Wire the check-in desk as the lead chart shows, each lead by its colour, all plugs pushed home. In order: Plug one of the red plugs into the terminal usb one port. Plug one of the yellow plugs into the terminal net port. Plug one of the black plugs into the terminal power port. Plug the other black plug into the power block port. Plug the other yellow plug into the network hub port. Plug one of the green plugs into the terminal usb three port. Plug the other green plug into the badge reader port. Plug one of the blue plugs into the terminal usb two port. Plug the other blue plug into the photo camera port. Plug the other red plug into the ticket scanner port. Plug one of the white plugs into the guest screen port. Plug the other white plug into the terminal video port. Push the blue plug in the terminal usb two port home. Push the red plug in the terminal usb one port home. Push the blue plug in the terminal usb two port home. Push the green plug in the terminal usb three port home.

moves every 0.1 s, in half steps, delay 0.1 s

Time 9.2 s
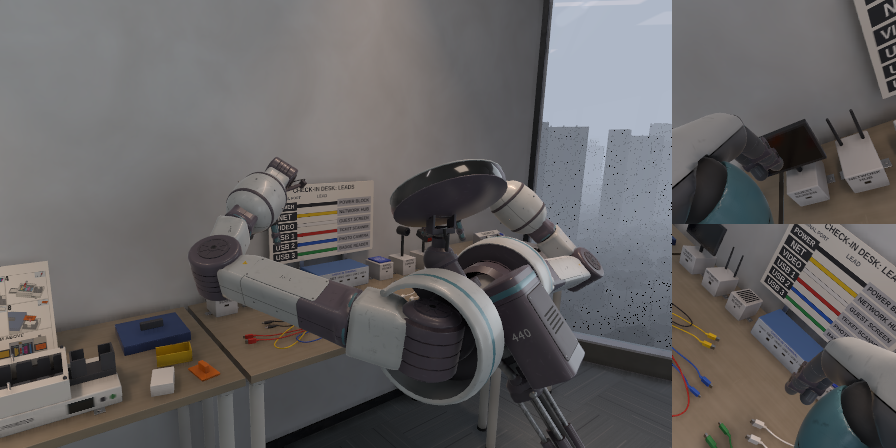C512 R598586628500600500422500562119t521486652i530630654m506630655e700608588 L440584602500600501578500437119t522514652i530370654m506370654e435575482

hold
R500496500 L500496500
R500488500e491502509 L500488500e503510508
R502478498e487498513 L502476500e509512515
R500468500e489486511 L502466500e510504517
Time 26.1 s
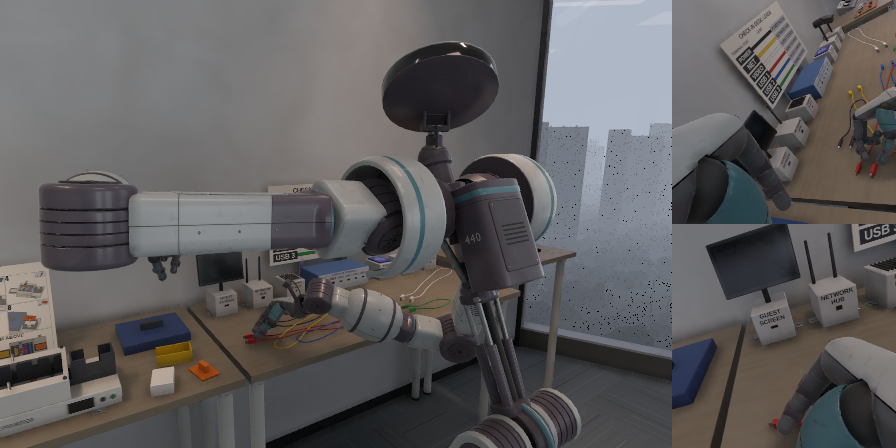C512 R440653568429568481477503597009t521538653i523579655m509555593e594653556 L388590526500598518469517407008t521462653i524421655m508446593e419533390

R500504500
hold
hold
hold
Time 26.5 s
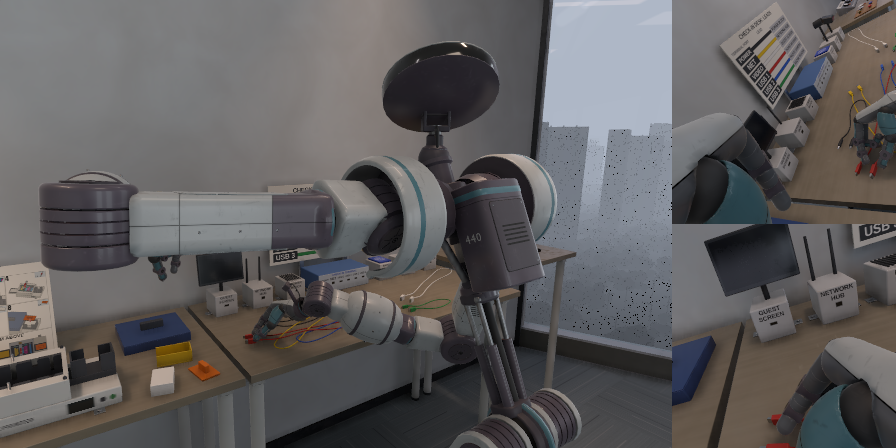C512 R440654568429568481477503597009t521538653i523579655m509555593e594653555 L388590526500598518469517407008t521462653i524421655m508446593e419533390

hold
R502504500
R502506500
R500506500
R500506500
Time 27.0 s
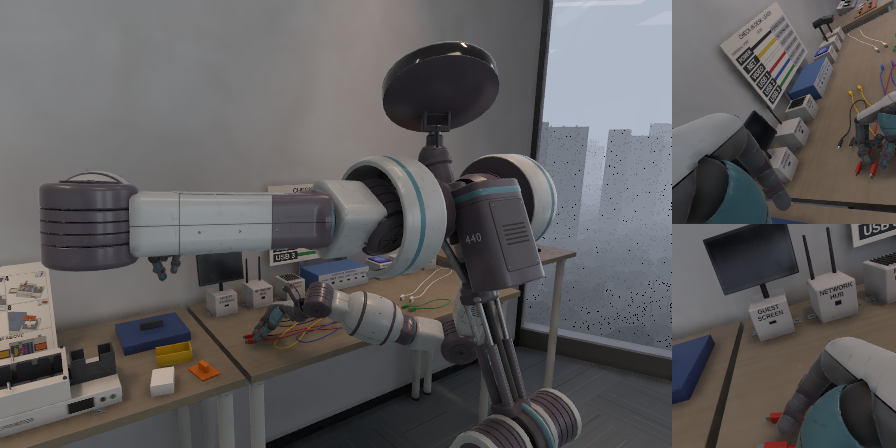C512 R440655568429568481477503597009t521538653i523579655m509555593e595653555 L389590526500598518469517407008t521462653i524421655m508446593e419533390

R500508500
R500508500
R500506500
R500506500
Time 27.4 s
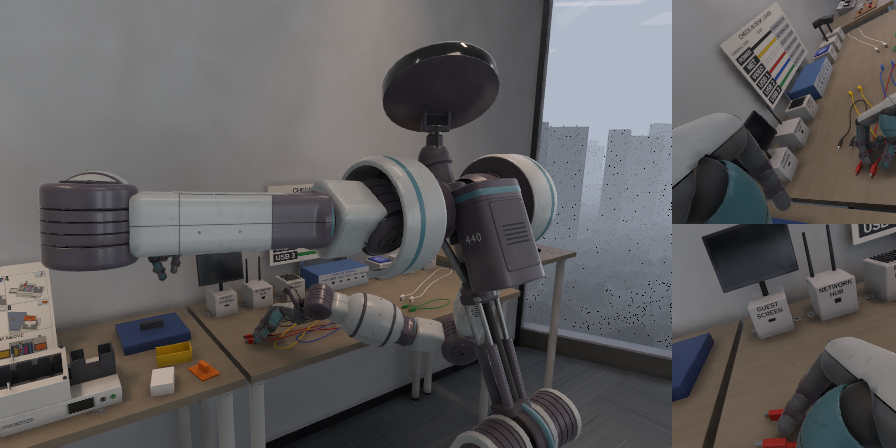C512 R440656568429568481477503597009t521538653i523579655m509555593e595654555 L389590526500598518469517407008t521462653i524421655m508446593e419533390

R500508502
R500508500
R500506500
R500506500
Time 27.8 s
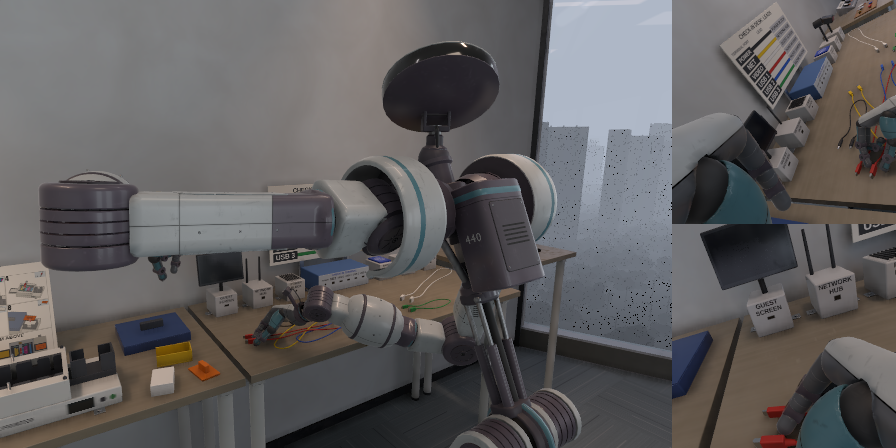C512 R440658568429568481477503597009t521538653i523579655m509555593e595654554 L389590526500598518469517407008t521462653i524421655m508446593e419533390

R500508500
R500500500
hold
Rt499499500
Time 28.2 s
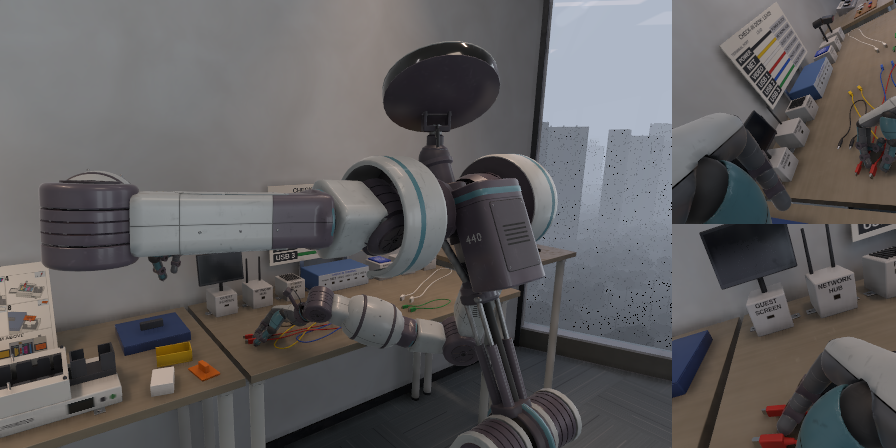C512 R440658568429568481477503597009t522538653i524579655m509555593e596654554 L389590526500598518469517407008t521462653i524421655m508446593e419533390

hold
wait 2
R498502498t499500500i500498500
R494506497t500504500i501495500
R496508498
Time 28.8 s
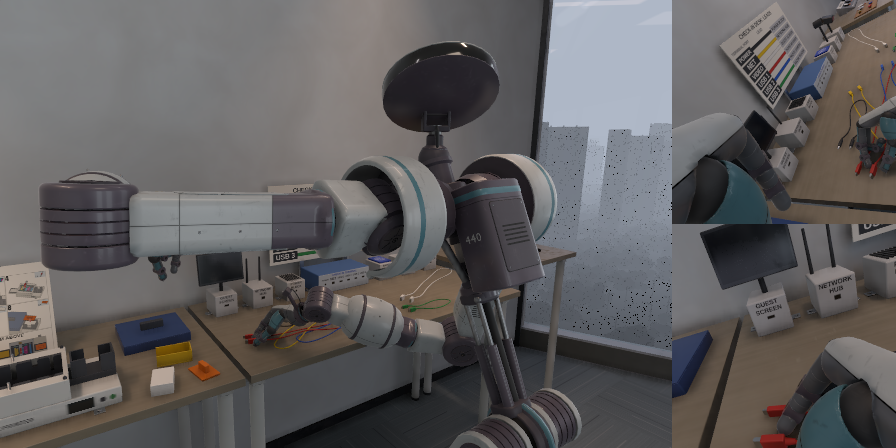C512 R439658568429568481477503597008t522538653i524577655m509555593e595654554 L389590526500598518469517407008t521462653i524421655m508446593e419533390

R498508500t499504500i500494500
Rt498504500i500495500
Rt498504500i500494500
R498508500t499505500i501493500
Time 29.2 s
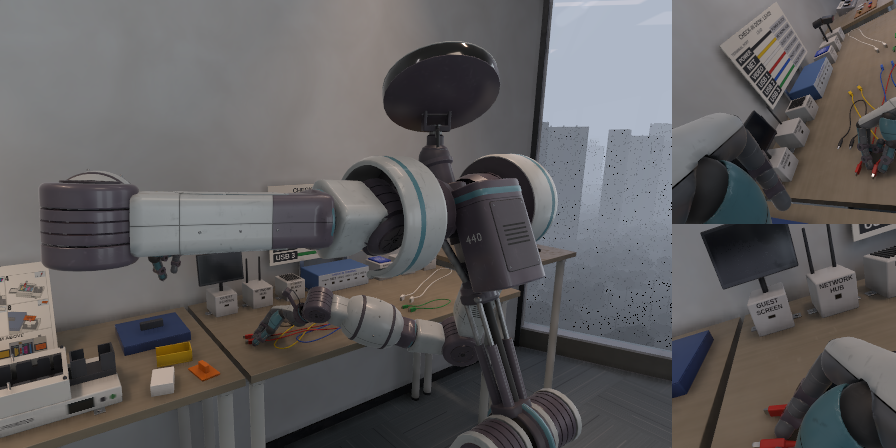C512 R439658568429568481477503597002t523541653i524572655m509555593e595654553 L389590526500598518469517407008t521462653i524421655m508446593e419533390

Rt498506500i501493500
Rt498505498i501494498
Rt499513495i502486494m500500497
Rt500521492i504479491m500499496
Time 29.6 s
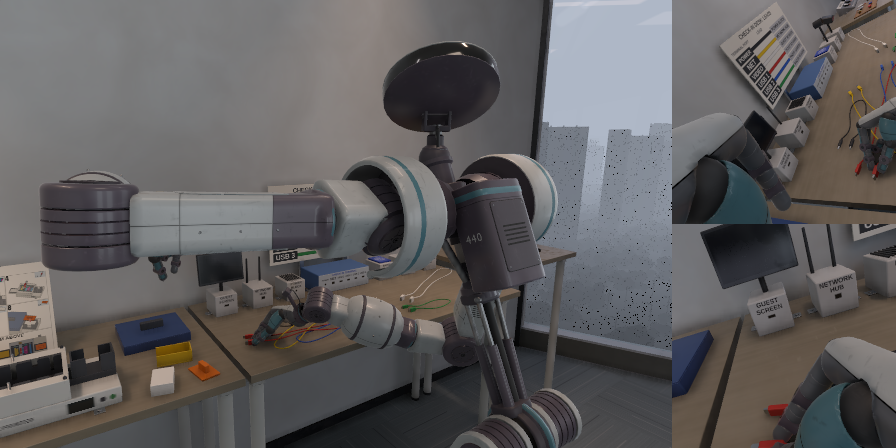C512 R439658568429568481477503597000t524543654i525568656m509555593e595654553 L389590526500598518469517407008t521462653i524421655m508446593e419533390

Rt500524491i504477490
Rt500525491i504477490m500500496
R500500502i502476489m500500496
R500490504t500525491i501475489m500500496
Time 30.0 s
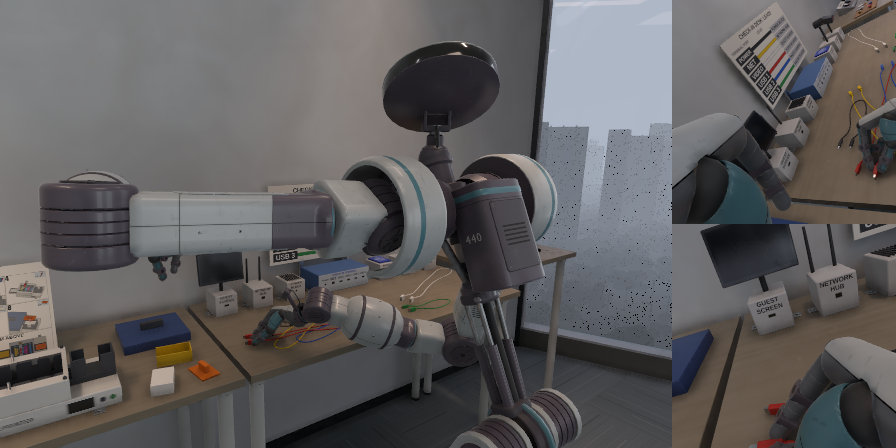C512 R439659568429568481477503597000t524544653i524567655m509554587e595654553 L389590526500598518469517407008t521462653i524421655m508446593e419533390

R497474508i505476489m500500496
R497458510500498500500t501519494i504481493m500500496e490490521
R501444514496496500500t500511497i502488496m500500496e488484535
R504434520492492499500m500500496e487480545
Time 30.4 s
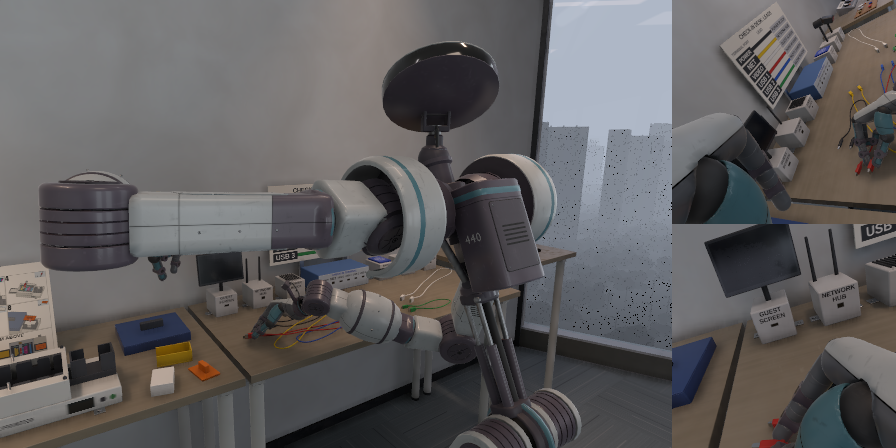C512 R439652569429568480476503597000t523545653i526568655m509554583e594653555 L388590526500598518469517407008t521462653i524421655m508446593e419533390

R513424529488488497500t500512496i500486495m500501497e492474558
R524420539484486496500t501515495i502484494e499466570
R541422552479486494500t501518494i503482493m500502499e514462578
R558434560475484491500t502520493i504479492m500501499e530460577
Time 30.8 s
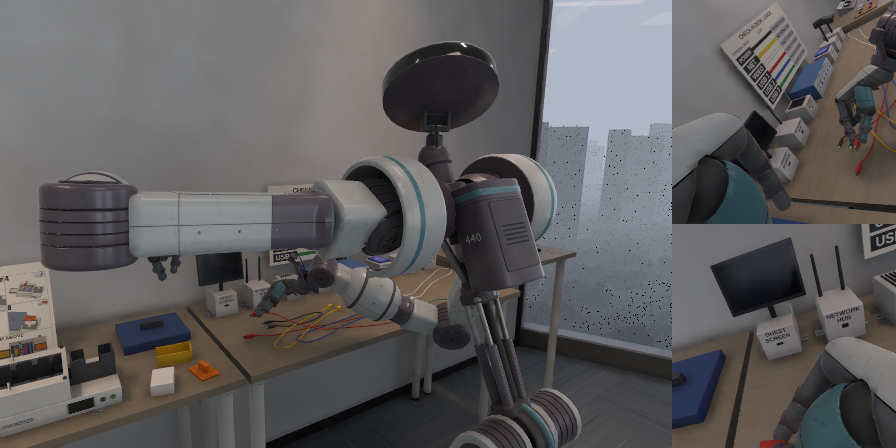C512 R444634577434567466467515593000t523544653i525568655m509555579e593646571 L388590526501598518469518407008t521462653i524421655m508446593e419533390

R572452564473486491500t502523492i504477490e545462569
R580472564471490489500t503525490i505475488e555466558
R584488565467494487500i501475488
R584496563465498484500t505525490i499474488
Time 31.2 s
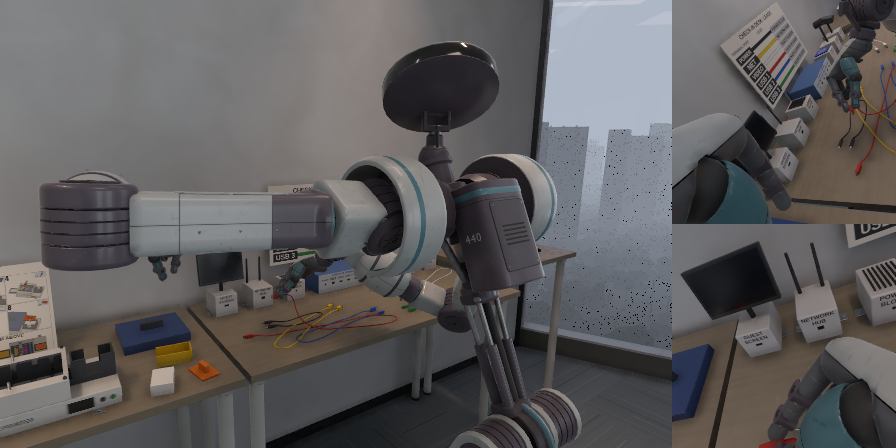C512 R459627588441563450463534586000t520545653i528567655m509556578e601640581 L389590526501598518469518407008t521462653i524421655m508446593e419533390

R582504561466504482500t507525491i503474489
R581508558466508482500
R581510556466512482500
R579510554466516482500
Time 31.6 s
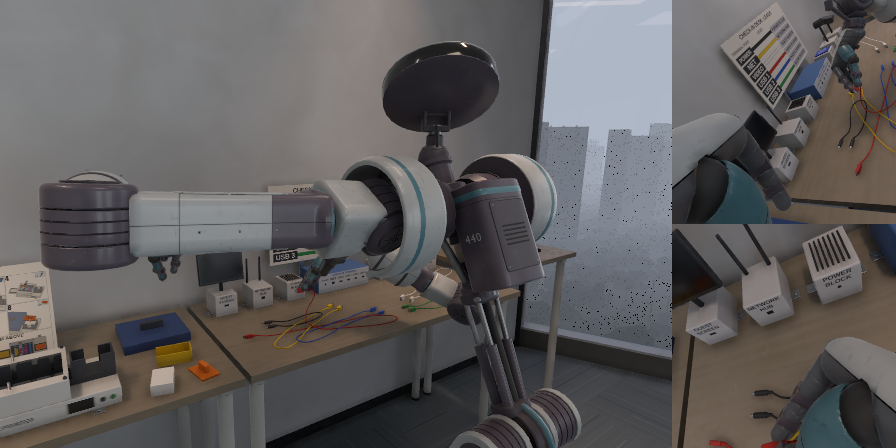C512 R476627600445555437472559576000t520545653i527567655m509556578e611636586 L388590526501598518469518407008t521462653i524421655m508446593e419533390

R577512554466522482500t508525490
R575514552468526483500e544492504
R573516550469530485500e546494499
R572518547469532487500
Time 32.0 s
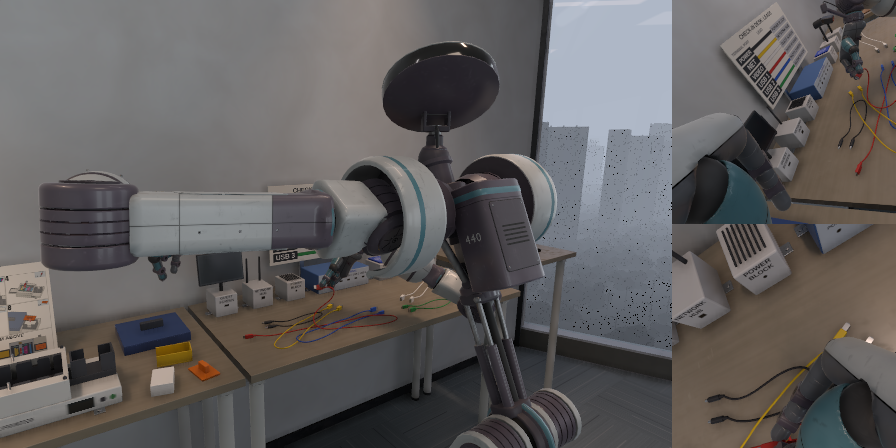C512 R494629613438545435495580560000t521545653i527567655m509556578e623635587 L388590526501598518469518407008t521462653i524421655m508446593e419533390

R570518545471534489500
R570518545473536491500t509525490i503474488
R568520545473538493500
R564520545472540495500
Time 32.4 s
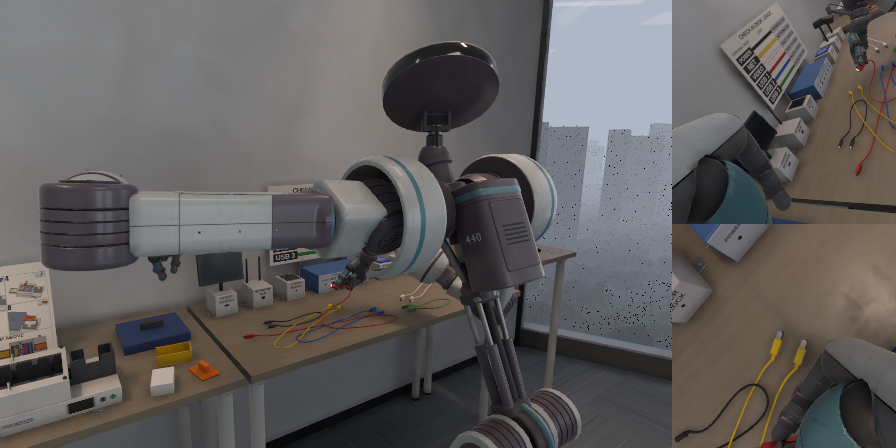C512 R508632623424536446514590540000t522545653i525567655m509556578e633636583 L389590526501598518469518407008t521462653i524421655m508446593e419533390

R562520546474540495500
R559518550478540498500t507526490i505475489
R555518552478542500500t506520493i503481492
R553520554478542502500t506521493i504480492
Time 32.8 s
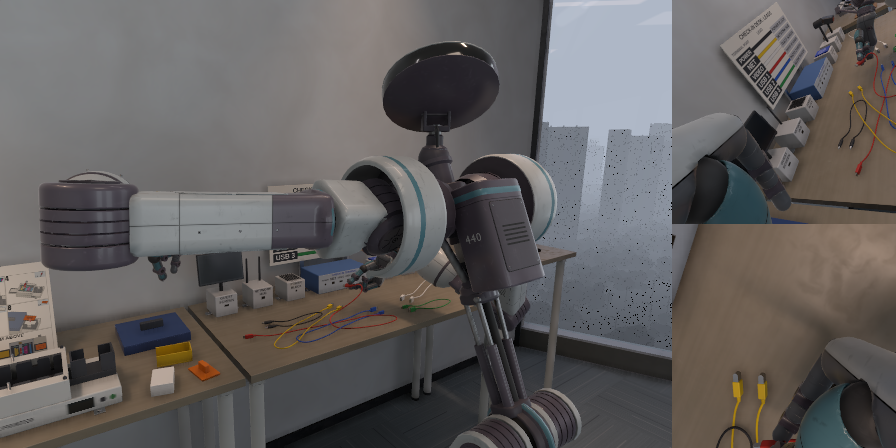C512 R521636635411529466524596517000t523544653i525567655m509556578e641638576 L389590526501598518469518407008t521462653i524421655m508446593e419533390

R549520557480542502500t506524491i504477490
R544520561481542504500t506526490i505475489
R538518566481542504500i502473488
R533520570483540506500
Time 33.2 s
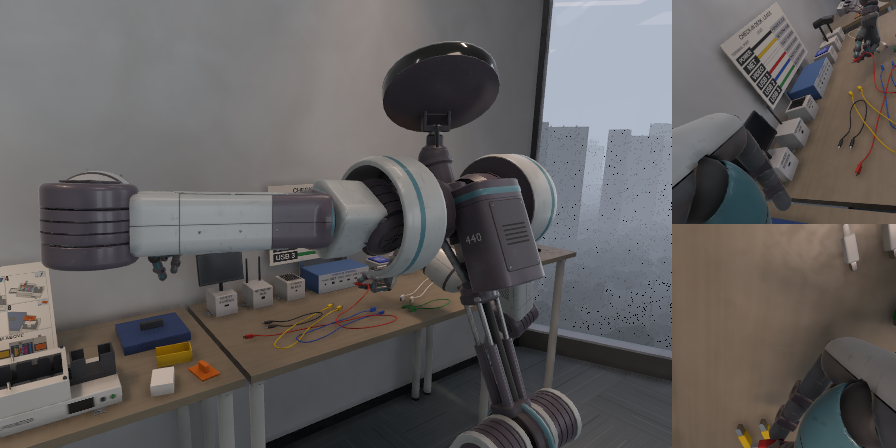C512 R530640650403522491523597495000t524545653i525567655m509556578e643641571 L389590526500598518469518407008t521462653i524421655m508446593e419533390

R527520575485538507500i505475489
R520524580485536507500
R510522583489530507500
R500524582491522505500
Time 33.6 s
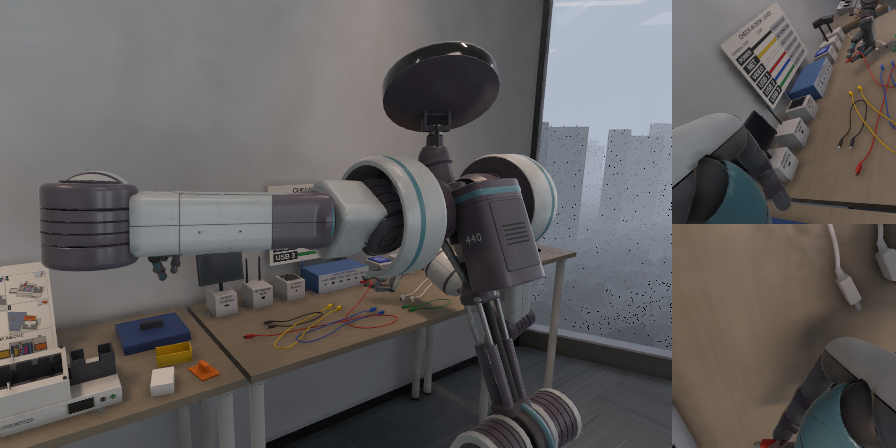C512 R535644668402517514514597480000t524545653i525567655m509556578e638642571 L389590526500598518469517407008t521462653i524421655m508446593e419533390

R487522573496514502500
R482518559
R482512538
R488506523
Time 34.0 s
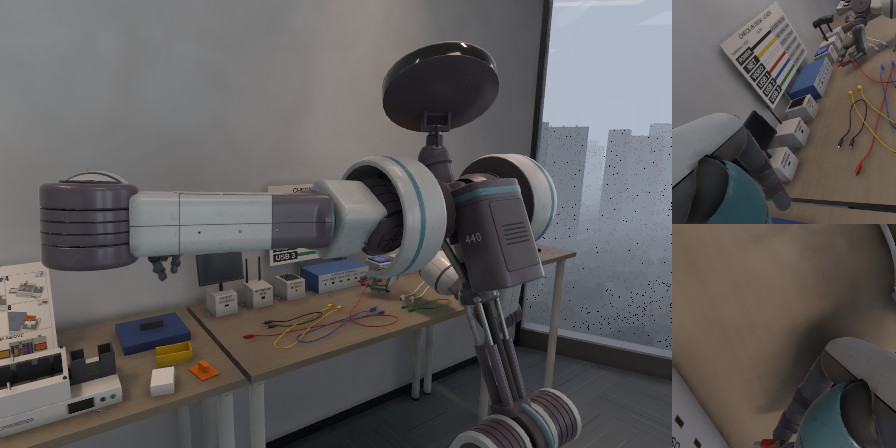C512 R532648681403516519512597476000t524545653i525567655m509556578e631640578 L388590527500598518469517407008t521462653i524421655m508446593e419533390

R493502509t505523492i504477491
Rt505516495i503484494
R500500500t503512497i501488496
Ri498486495
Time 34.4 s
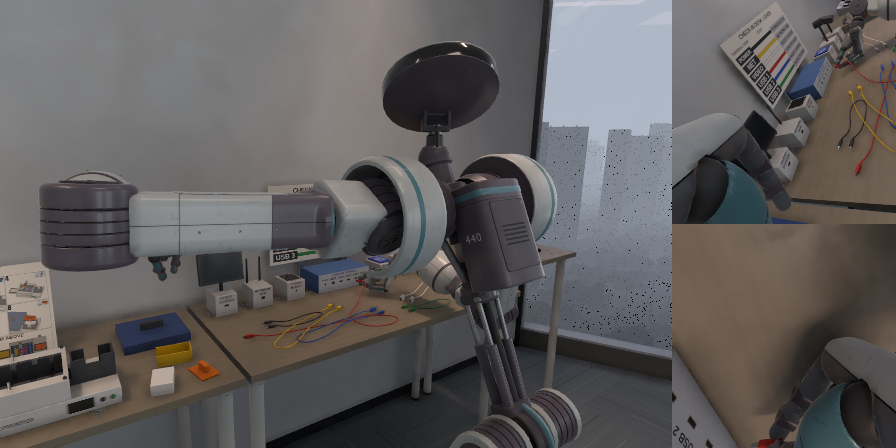C512 R531648682403517519512597477000t525545653i527568656m509556578e630640579 L389590526500598518469517407008t521462653i524421655m508446593e419533390

Ri501487495
Ri502488496
hold
R498500504504500498500
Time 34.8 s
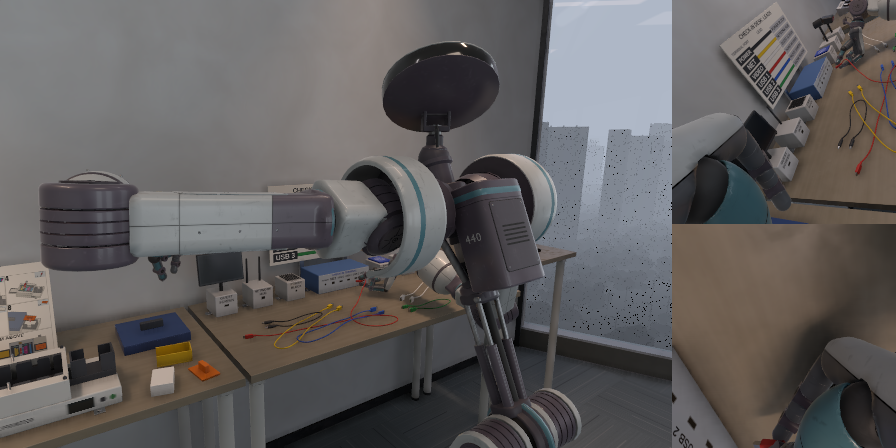C512 R531648682403517520512597477000t524544654i525568656m509556578e630640578 L388590526500598518469517407008t521462653i524421655m508446593e419533390

R497500512513500493500
R496500524519500490500
R494500536521502488500
R494500538519502490500t503514496i502486495
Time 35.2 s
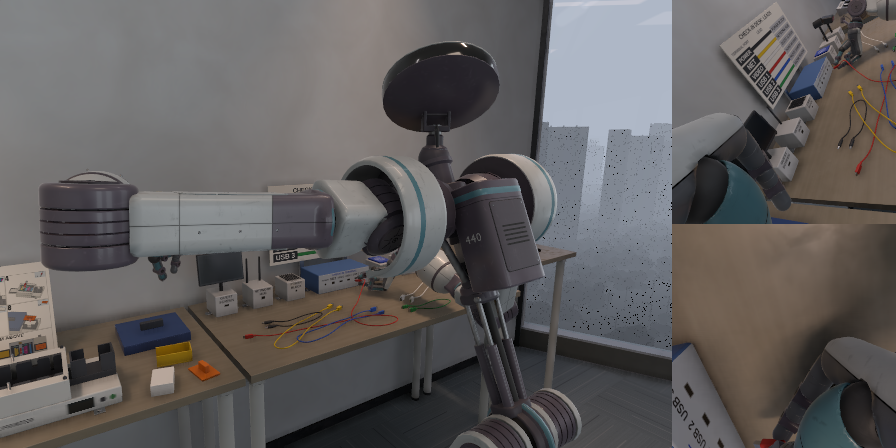C512 R530649686404520521517598487000t524544654i525568656m509556578e630639579 L389590526500598518469517407008t521462653i524421655m508446593e419533390

R495498532t503516495i502483494
R496496522i502484494
Rt503512496i502487496
R500500502
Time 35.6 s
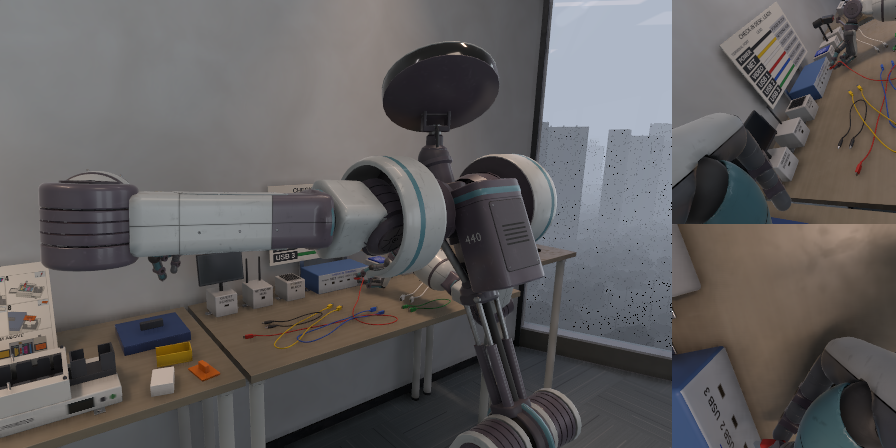C512 R529648692405521523520598493000t524544654i524568656m509556578e628637583 L388590526500598518469517407008t521462653i524421655m508446593e419533390

hold
hold
hold
R498500504
R495498506
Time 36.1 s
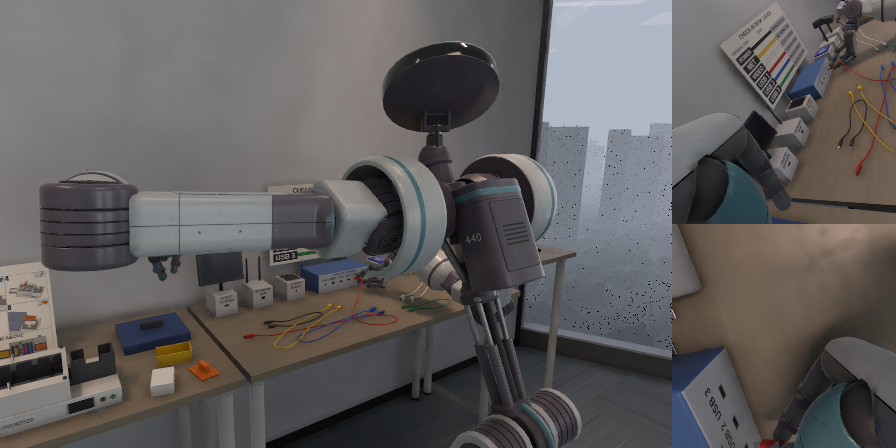C512 R529648692405521523520598493000t524544654i524568656m509556578e628637583 L389590526500598518469517407008t521462653i524421655m508446593e419533390

R493498507
R495500506
R495500506
R495500506
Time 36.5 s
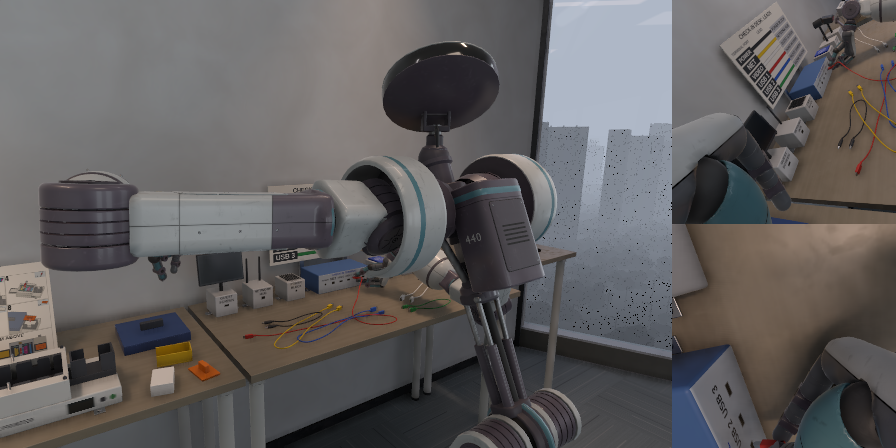C512 R528648694405521523520598493000t524544654i524568656m509556578e626636584 L388590526500598518469517407008t521462653i524421655m508446593e419533390

R496502504
R496502500
R496502500
R496502500
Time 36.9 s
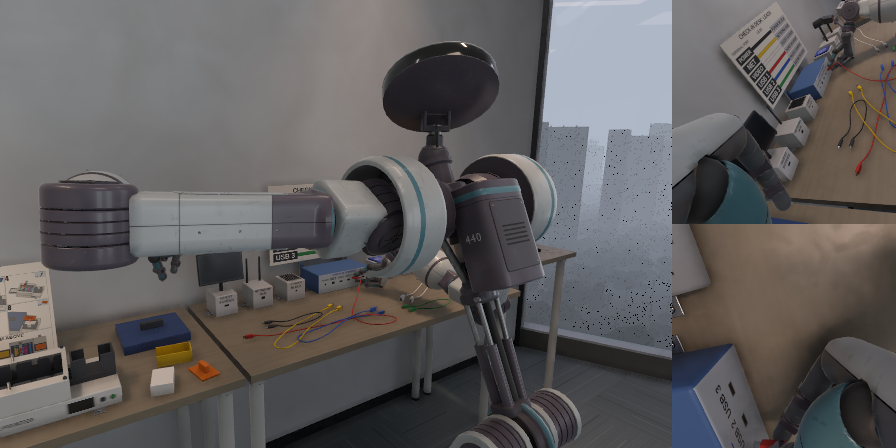C512 R527648694405521523520598493000t524544654i524568656m509556578e625636585 L389590526500598518469517407008t521462653i524421655m508446593e419533390

R496502500
R496502500
R496502500
R496504500
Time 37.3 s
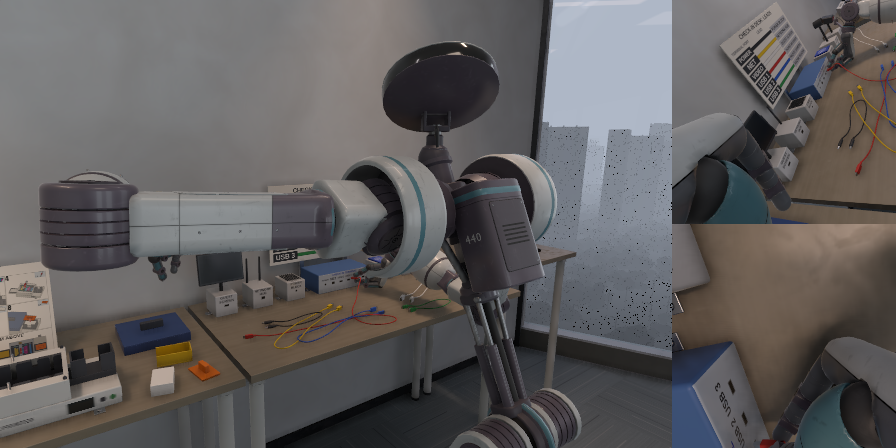C512 R526649694405521523520598493000t524544654i524568656m509556578e625636585 L389590526500598518469517407008t521462653i524421655m508446593e419533390

R496504500
R496502500
R496502500
R496502502
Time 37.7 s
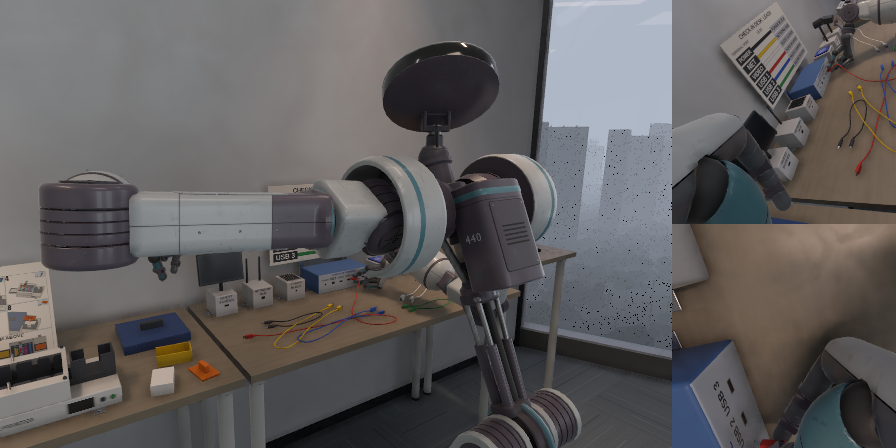C512 R525649694405521523520598493000t524544654i524568656m509556578e624636585 L389590526500598518469517407008t521462653i524421655m508446593e419533390

hold
hold
R500500502t502513496
hold
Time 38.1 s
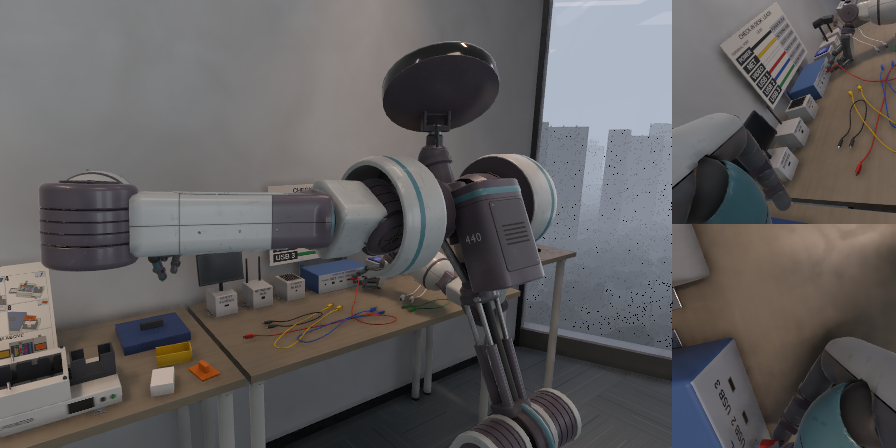C512 R525650694405521523520598493000t524544654i524568656m509556578e624636585 L388590526500598518469517407008t521462653i524421655m508446593e419533390

R500500502
R498500502
R498500504
R500500500t502514496i502486495
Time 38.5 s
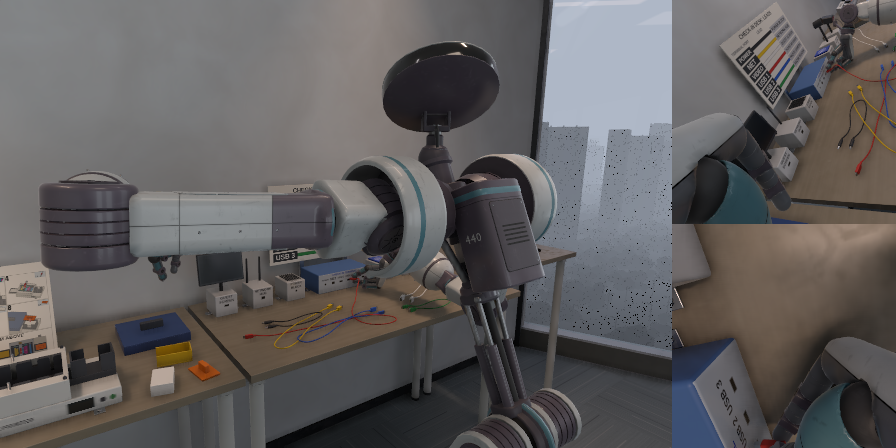C512 R525650695405521523520598493000t524544653i524568656m509556578e623636585 L389590526500598518469517407008t521462653i524421655m508446593e419533390

Rt503515495i503484494
hold
hold
hold
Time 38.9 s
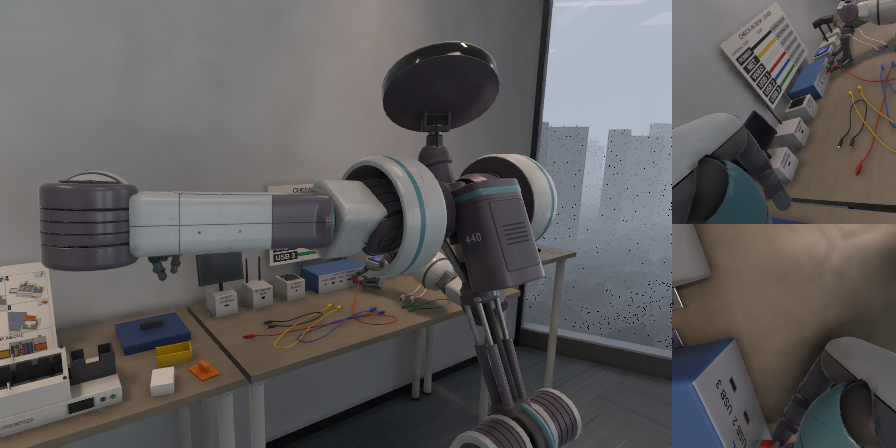C512 R525650694405521523520598493000t524544653i525568656m509556578e623636585 L388590526500598518469517407008t521462653i524421655m508446593e419533390

hold
Rt502512496i502487495
R502500498
hold
R500502498
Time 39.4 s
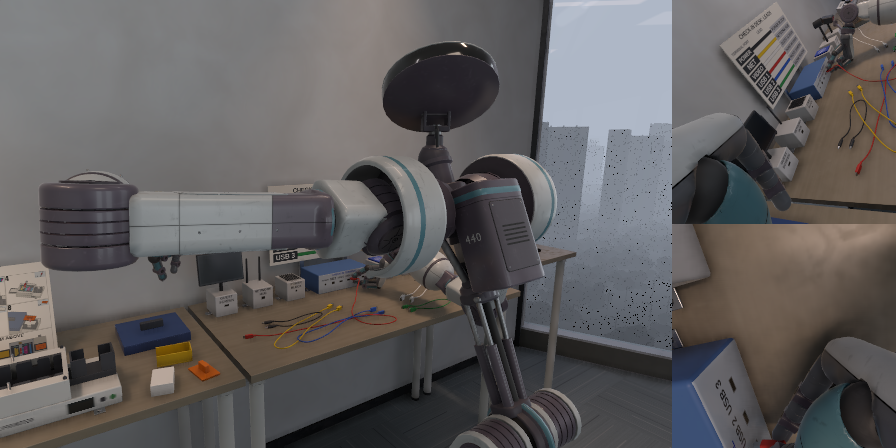C512 R525650694405521523520598493000t524544653i525568655m509556578e624636585 L388590526500598518469517407008t521462653i524421655m508446593e419533390

R496502498
R496504496
R496504498
R498504498
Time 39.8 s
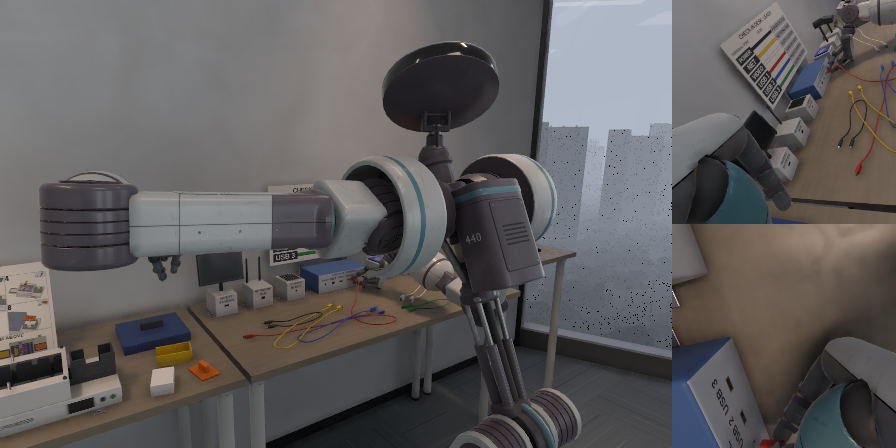C512 R524650694405521523520598493000t524544653i525568655m509556578e624637584 L388590526500598518469517407008t521462653i524421655m508446593e419533390

R498504498
R498502500
R498500502
hold
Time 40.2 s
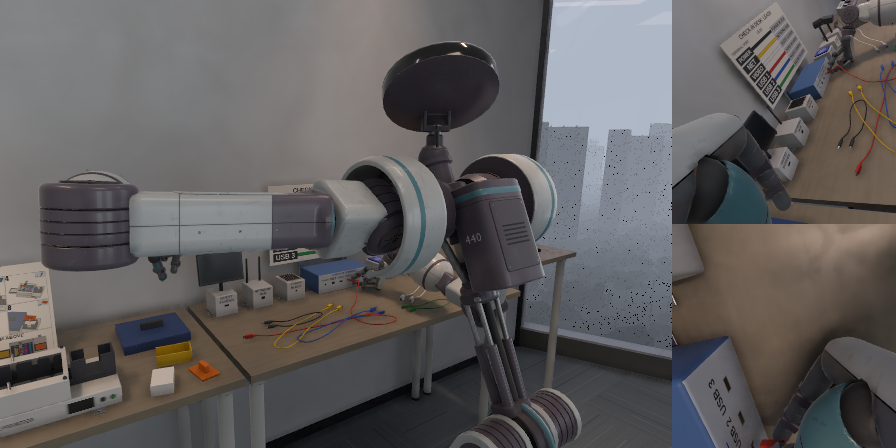C512 R524651694405521523520598493000t524544653i525568655m509556578e623637584 L389590526500598518469517407008t521462653i524421655m508446593e419533390

R498500502
hold
R500500502
R500500502
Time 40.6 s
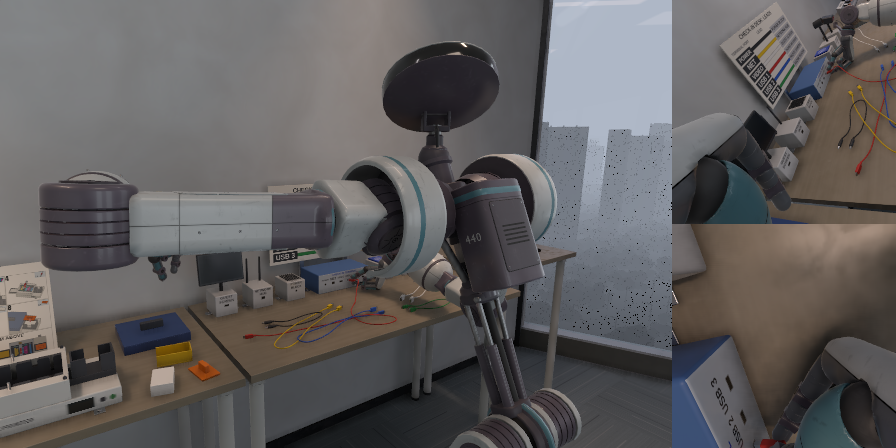C512 R524651694405521523520598493000t524544653i525568655m509556578e623637584 L389590526500598518469517407008t521462653i524421655m508446593e419533390

hold
R498500504
hold
Rt503514496i502486495
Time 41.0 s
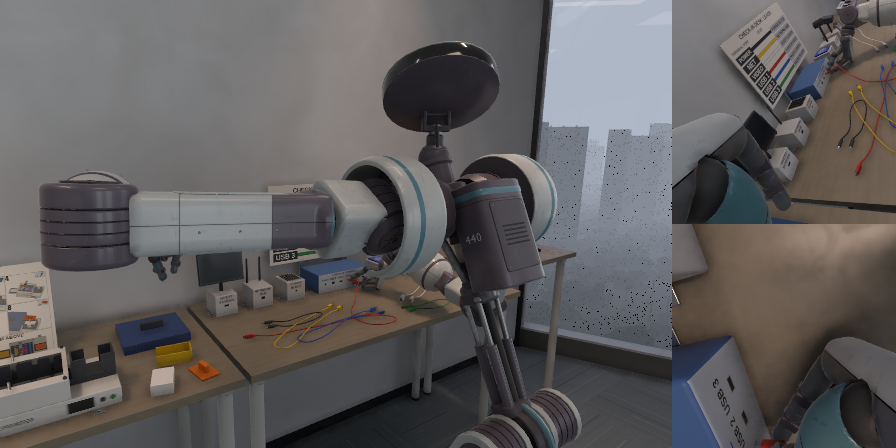C512 R523651694405521523520598493000t524544653i525568655m509556578e623637585 L389590526500598518469517407008t521462653i524421655m508446593e419533390

R500500500t503517495i502484494
hold
hold
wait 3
R498502500498500504500t503511497i502489497
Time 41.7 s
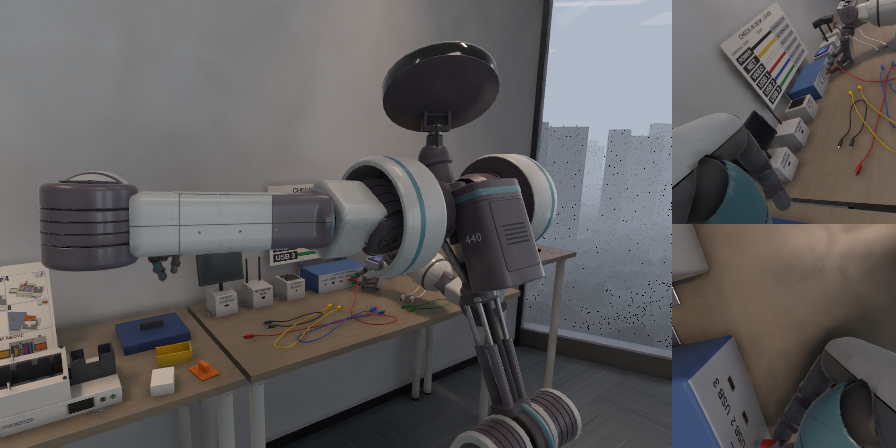C512 R523651694405521523520598493000t524544653i525568655m509556578e623637585 L389590526500598518469517407008t521462653i524421655m508446593e419533390

R496504500493500509500t502510497
R496506500493500511500i502489496
Rt503512496i502487495
R496502500t503514496i502486495
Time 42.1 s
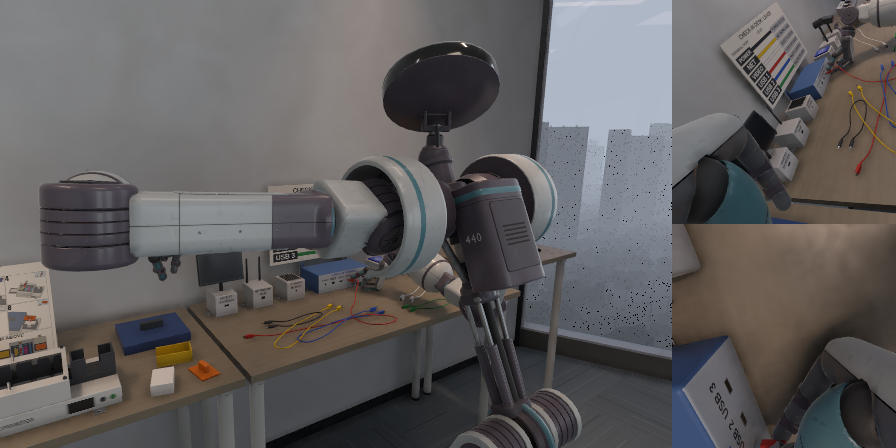C512 R523651694404517523515598489000t524544653i525568656m509556578e622637584 L389590526500598518469517407008t521462653i524421655m508446593e419533390

Rt503515495i502485494
R498500500t503517495i503484494
Rt503518494i503482493
Rt503515496i503485495
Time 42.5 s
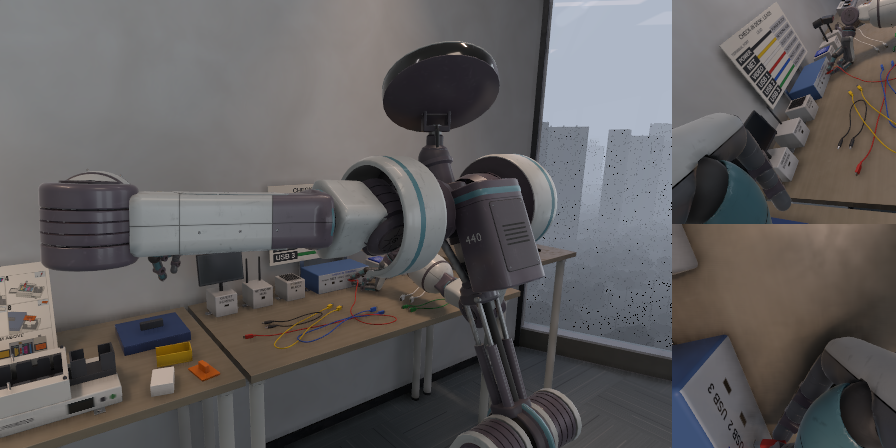C512 R523651694404516523514598489000t524544653i525568655m509556578e622638584 L389590526500598518469517407008t521462653i524421655m508446593e419533390

Rt502513496i502487495
Rt503511497i502488496
R498502504498500504500t503517494i503482493m500500501
R497502506495500508500t503514496i503486495
